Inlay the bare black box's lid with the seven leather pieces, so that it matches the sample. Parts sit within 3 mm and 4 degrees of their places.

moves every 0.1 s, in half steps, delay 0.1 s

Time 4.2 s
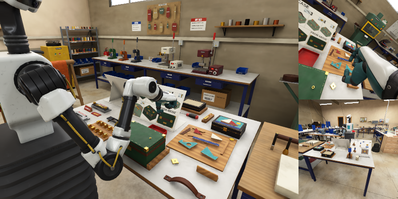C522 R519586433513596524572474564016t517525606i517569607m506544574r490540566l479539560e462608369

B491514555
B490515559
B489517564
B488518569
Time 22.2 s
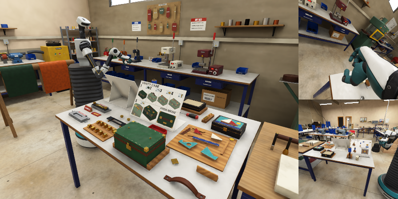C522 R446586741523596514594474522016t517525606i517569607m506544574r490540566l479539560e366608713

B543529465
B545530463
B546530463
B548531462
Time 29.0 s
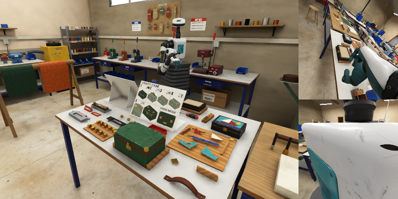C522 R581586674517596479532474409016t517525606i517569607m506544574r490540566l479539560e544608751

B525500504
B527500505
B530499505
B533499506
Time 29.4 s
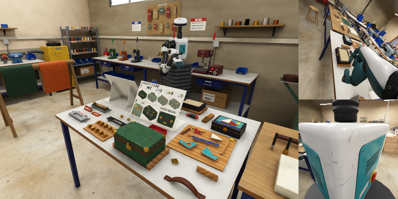C522 R587586663517596479533474409016t517525606i517569607m506544574r490540566l479539560e549608740

B536500506
B538500506
B541499507
B543499507
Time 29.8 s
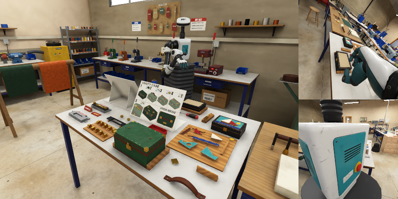C522 R595586648518596479535474410016t517525606i517569607m506544574r490540566l479539560e556608724

B545500508
B546500508
B548499508
B550499508
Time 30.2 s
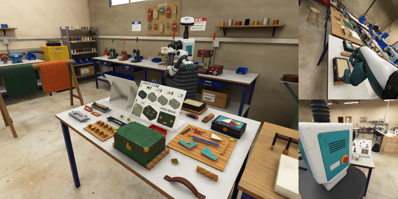C522 R604586632518596480537474411016t517525606i517569607m506544574r490540566l479539560e562608710

B552499509
B552499509
B553499509
B554500509
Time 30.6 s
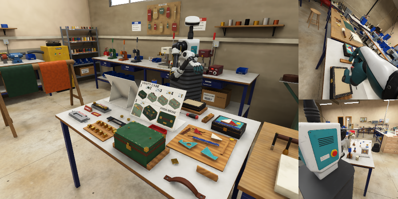C522 R617586611518596480539474412016t517525606i517569607m506544574r490540566l479539560e572608688

B553500509
B554499509
B555499509
B555499509
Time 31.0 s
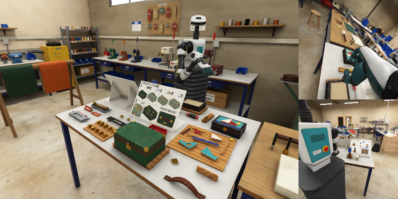C522 R631586590519596481542474413016t517525606i517569607m506544574r490540566l479539560e584608666

B554499509
B554499509
B552500509
B551500509
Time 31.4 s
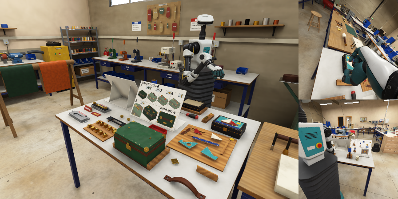C522 R645586569519596481544475414016t517525606i517569607m506544574r490540566l479539560e596608643

B551499509
B550499508
B548500508
B546500508
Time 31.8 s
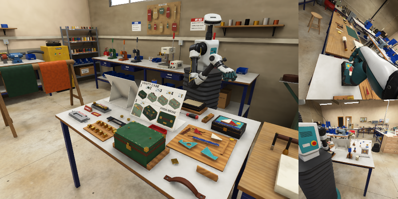C522 R658586550520596482546474415016t517525606i517569607m506544574r490540566l479539560e608608623

B544499507
B542499507
B541499507
B538499507
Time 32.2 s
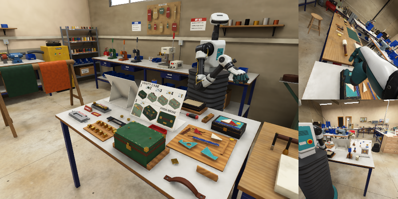C522 R671586534520596482548474416016t517525606i517569607m506544574r490540566l479539560e619608605

B536500506
B533500505
B530499505
B526499505
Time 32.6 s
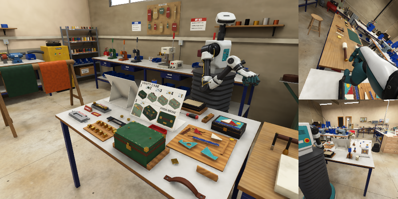C522 R682586520521596483550475417016t517525606i517569607m506544574r490540566l479539560e630608588

B524500504
B521500503
B518500503
B515500503
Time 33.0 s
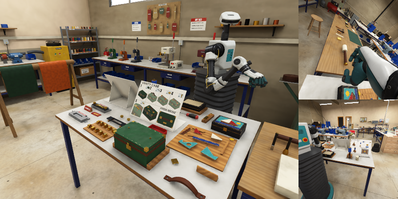C522 R688586512521596483551474418016t517525606i517569607m506544574r490540566l479539560e636608580

B512500502
B508499501
B505499501
hold
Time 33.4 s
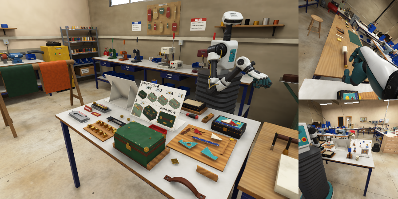C522 R691586509521596483551475418016t517525606i517569607m506544574r490540566l479539560e638608577

hold
hold
hold
hold
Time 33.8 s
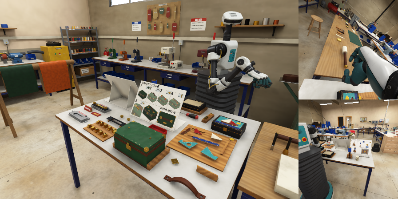C522 R691586509521596483551474418016t517525606i517569607m506544574r490540566l479539560e638608577

hold
R502500502
R502510502e492512499
R503524504e492526497
R503534504e491536495
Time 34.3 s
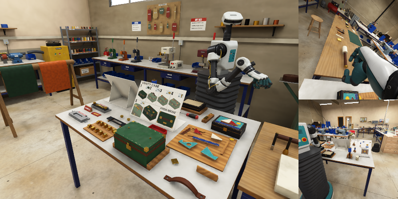C522 R691588509521596483551474418016t517525606i517569607m506544574r490540566l479539560e638608577

R502524502e493528493
Re493512491
hold
R503494504
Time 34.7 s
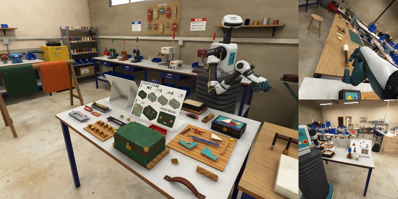C522 R691592509521596483551474418016t517525606i517569607m506544574r490540566l479539560e638614576

hold
hold
R486504486502506502500
R467510466502514502500
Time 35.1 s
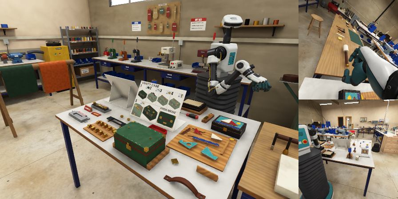C522 R690592508521596483550475417016t517525606i517569607m506544574r490540566l479539560e637613575

R441522444505524503500
R425532430507530503500
R416538421507534503500
R412540422507536503500
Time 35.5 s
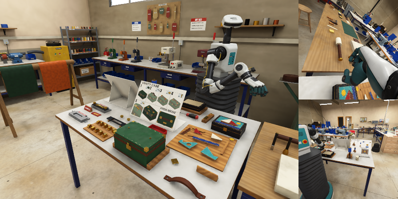C522 R678597497516597484537479409016t517525606i517569607m506544574r490540566l479539560e622608572

R408542427507538503500
R405542429507536503500
R399544434507536503500
R396544438507536503500
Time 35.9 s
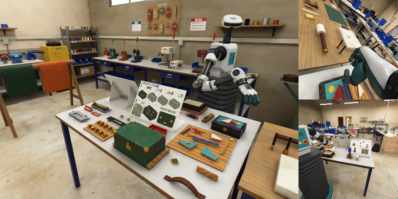C522 R657608480510599486511485402016t517525606i517569607m506544574r490540566l479539560e604597569

R393546447506536501500
R392546453506536501500
R387546460506536501500
R386546464506536501500
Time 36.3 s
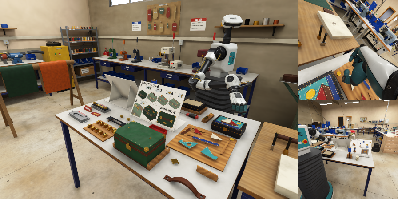C522 R638616471507599489489490401016t517525606i517569607m506544574r490540566l479539560e598591569

R383546471508534501500
R383546475508534499500
R382544479506532499500
R384546483506532499500
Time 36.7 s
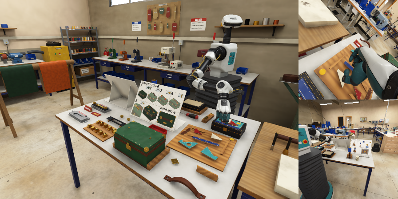C522 R611627464506600494464496407016t517525606i517569607m506544574r490540566l479539560e592585568

R391544486506530499500
R407540489504526497500
R434534493502520500500
R457526496502512500500
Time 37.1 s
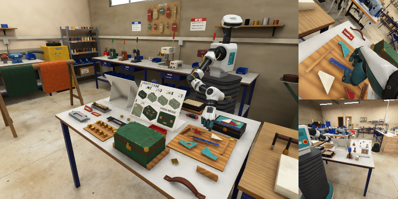C522 R592636462506600496448500415016t517525606i517569607m506544574r490540566l479539560e594585567

R482512499500506500500
R494502503
hold
R503496504500500502500
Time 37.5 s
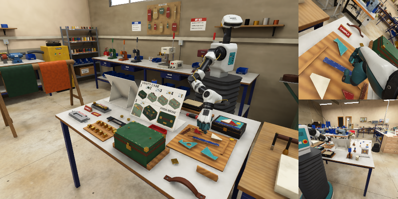C522 R589638461506600496445500416016t517525606i517569607m506544574r490540566l479539560e595586566

hold
hold
B502501500
B507503500
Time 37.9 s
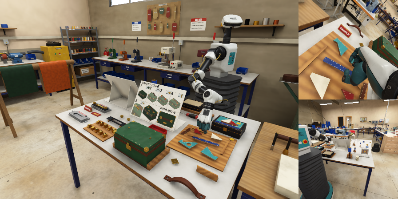C522 R589638461506600496445500416016t517525606i517569607m506544574r490540566l479539560e596586566

B511504500
B509503500
hold
hold
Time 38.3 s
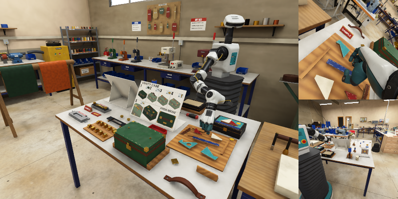C522 R593638459505600497445500416016t517525606i517569607m506544574r490540566l479539560e598586564

hold
hold
hold
hold
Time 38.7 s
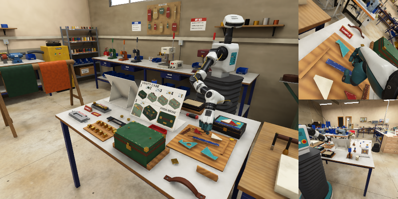C522 R592638460506600496445500416016t517525606i517569607m506544574r490540566l479539560e598586564

hold
hold
hold
R490496503
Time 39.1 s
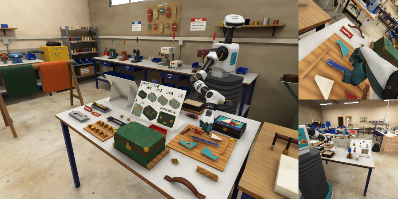C522 R592638459506600497445500416016t517525606i517569607m506544574r490540566l479539560e598586564

R482496505
R484496504
hold
hold
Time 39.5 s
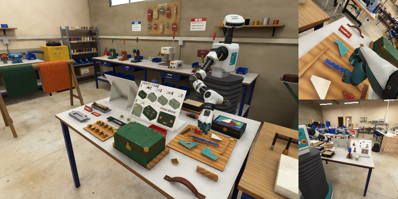C522 R589638459506600497445500416016t517525606i517569607m506544574r490540566l479539560e597585564

hold
R500510502
R500526502
R500544502
R500552502498500500500
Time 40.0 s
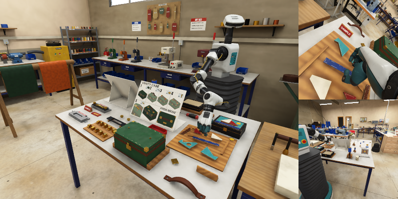C522 R589643459506600497445500416016t517525606i517569607m506544574r490540566l479539560e600588564

R502554502
R502548500
R502532502
R504520501
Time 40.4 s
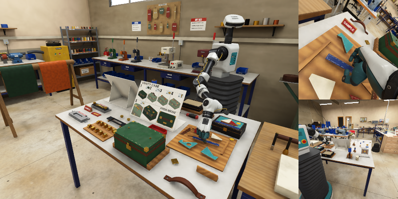C522 R589653459506600496445500416016t517525606i517569607m506544574r490540566l479539560e607592562

R503506504
hold
hold
Rt500505500i500495500
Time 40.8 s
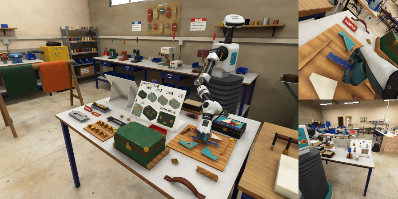C522 R589655459506600496445500416016t517525606i517569607m506544574r490540566l479539560e608593562

hold
Ri500495500
R502496502i500495500
Rt500501500i500495500
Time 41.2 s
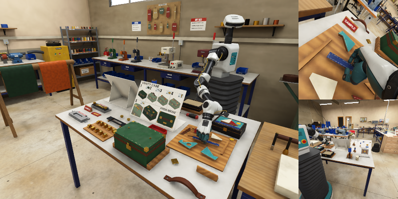C522 R589655459506600496445500416008t517530606i518563608m506544574r490540566l479539560e608593562

Rt500499500i500499500
Rt500501499i500498499l500500499
Rt501504498i501496498m500500497r500500497l501500498
Rt501505498i501494497l501500497
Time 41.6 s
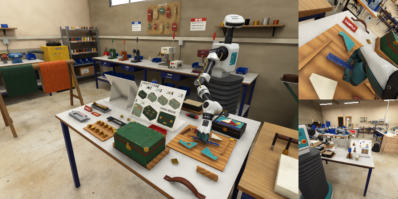C522 R589655459506600496445500416008t517530606i518562608m506544573r490540565l479539559e608593562

R501490504m500500497r500500497
R501482504t500507497i501492496m500500497r500500497l501500497
R500466502m500500497r500500497
R502452502m500500497r500500497l500501498
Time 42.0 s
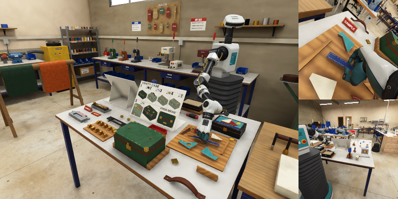C522 R589652459506600496445500416008t518530607i518562608m507544569r490540561l479539555e606592563

R501438504m500500497r500500497l500500498
R501434504
R501442504m500500497r500501498l500501498
R502456502
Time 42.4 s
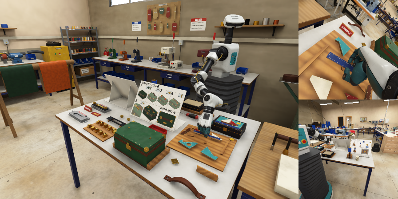C522 R589642459505600496445499416008t518530607i518562608m507544566r490540559l479539553e600588564

R502474502
Rm500501498r499501499l500501499
hold
hold
Rr500501499l500501499
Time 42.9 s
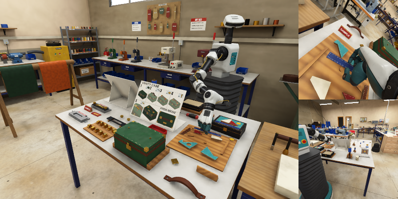C522 R589638459506600496445500416008t518530607i518562608m507545563r490542556l478542551e598585564

hold
R499494504
hold
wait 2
R520490511500496500500
